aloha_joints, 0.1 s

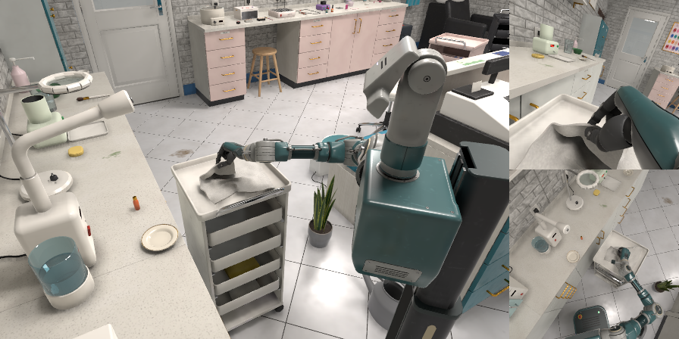R joints 13 60 -19 105 7 -48 87, 614 -382 894, 59 10 -80, 68 -59 43, 0, tips 15 39 124, 16 53 125, 6 45 63, -10 43 56, -22 42 51. Torso joints 654. Camera 150 605 1610, 26 -78 -57, -95 -30 -1
[0.232, 1.042, -0.330, 1.841, 0.114, -0.838, 1.526, 0.00, 0.015, 0.039, 0.124, 0.016, 0.053, 0.125, 0.006, 0.045, 0.063, -0.010, 0.043, 0.056, -0.022, 0.042, 0.051, 0.654]

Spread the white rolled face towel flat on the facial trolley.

[0.363, 1.108, -0.435, 1.725, 0.322, -0.660, 1.331, 0.00, 0.016, 0.050, 0.120, 0.018, 0.044, 0.122, 0.006, 0.045, 0.063, -0.011, 0.044, 0.055, -0.021, 0.041, 0.051, 0.654]
